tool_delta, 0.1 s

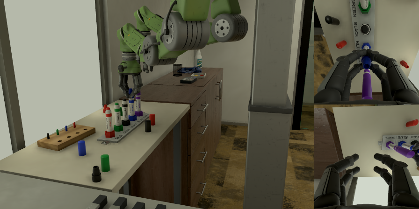R -60 193 1418, 0 100 0, -33 0 -94, 35, tips 18 -26 147, 18 26 146, -18 26 146, -18 -26 146. L -120 273 1224, 0 100 0, -92 0 38, 0, tips 19 5 146, 18 -6 146, -18 -6 146, -18 5 146. Base. Camera 398, -1 25 97, 100 2 0

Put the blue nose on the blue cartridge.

R500500500500500500501t500500501i500501501m500501501r500499501 L499500501500500557500t500489494i500517491m500516492r500484492 B500500500
